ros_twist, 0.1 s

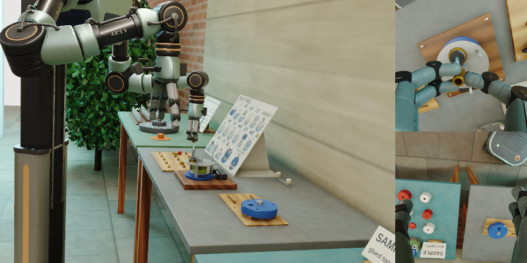R 384 -371 349, 3 0 -100, -50 87 -1, 126, tips 0 -75 146, 12 74 147, -12 74 147. L 351 311 166, 0 0 -100, 3 100 0, 3, tips 0 11 129, 12 -8 131, -12 -9 131. Base. Camera 617 -1448 519, -14 97 -18, 99 15 7

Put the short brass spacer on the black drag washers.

right_twist: {linear: {x: 0.000, y: 0.000, z: 0.000}, angular: {x: 0.00, y: 0.00, z: 0.00}}
right_gripper: {position: 0.126}
right_thumb: {thumb_x: 0.000, thumb_y: 0.000, thumb_z: 0.000}
right_index: {index_x: 0.000, index_y: 0.000, index_z: 0.000}
right_middle: {middle_x: 0.000, middle_y: 0.000, middle_z: 0.000}
left_twist: {linear: {x: 0.005, y: -0.015, z: 0.009}, angular: {x: 0.00, y: 0.00, z: 0.00}}
left_gripper: {position: 0.000}
left_thumb: {thumb_x: 0.000, thumb_y: 0.000, thumb_z: 0.000}
left_index: {index_x: 0.000, index_y: 0.000, index_z: 0.000}
left_middle: {middle_x: 0.000, middle_y: 0.000, middle_z: 0.000}
cmd_vel: {linear: {x: 0.000, y: 0.000}, angular: {z: 0.00}}
